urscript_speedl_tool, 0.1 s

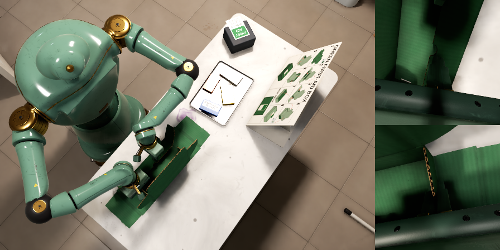R -194 1335 127, 27 94 -23, -65 0 -76, 3. L -150 1302 265, 10 95 -30, -75 27 60, 0. Base. Camera 2093, -1 95 30, 100 1 0

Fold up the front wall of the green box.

speedl(in_tool([0.000, 0.000, 0.000, 0.00, 0.00, 0.00]), a=5) # right
rq_move(255) # right
speedl(in_tool([-0.025, 0.004, -0.119, 0.01, -0.11, -0.61]), a=5) # left
rq_move(255) # left
set_base([0.000, 0.000, 0.00])
